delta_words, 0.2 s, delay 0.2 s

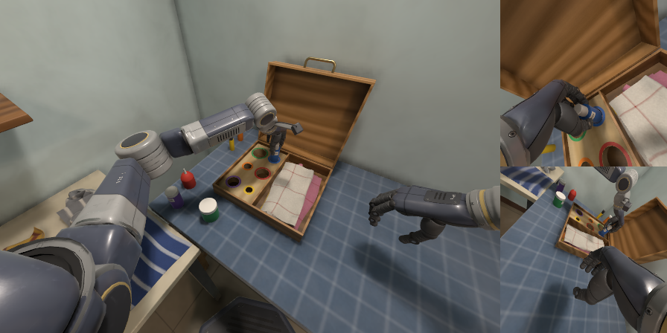R 301 368 168, 0 100 0, -69 0 72, 41, tips 15 19 124, 21 75 125, 4 75 125, -13 75 122, -27 78 109. L 99 440 521, 0 100 0, -53 0 -85, 27, tips 14 -24 124, 21 -66 125, 4 -66 125, -13 -60 122, -28 -62 109. Base. Head 11 46. Camera 531, 0 72 69, 100 0 0

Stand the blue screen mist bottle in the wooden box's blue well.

R right 0 open 1t500500500i500500500m500500500r500500500l500500500 L down 9 away 1 close 15t501486497i499510497m500504498r500500499l500499500 B500500500
